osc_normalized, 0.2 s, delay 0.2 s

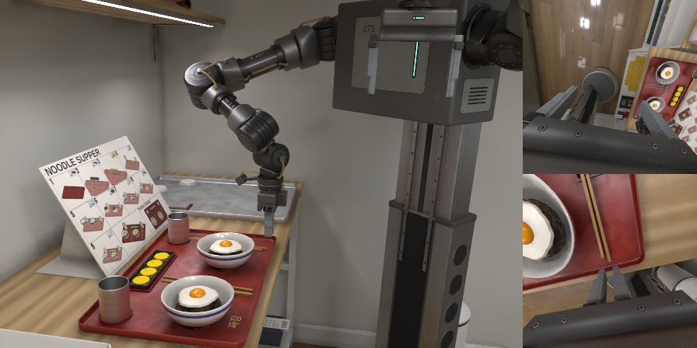R 321 -191 863, 0 0 -100, -71 -70 0, 13. L 359 236 1274, 0 0 -100, 66 -75 0, 110. Base. Camera 979 696 1324, -56 -79 -26, -82 57 2

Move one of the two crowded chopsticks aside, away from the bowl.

[0.010, -0.009, -0.094, 0.000, 0.000, 0.000, 0.77, 0.000, 0.000, 0.000, 0.000, 0.000, 0.000, -1.00, 0.000, 0.000, 0.000]
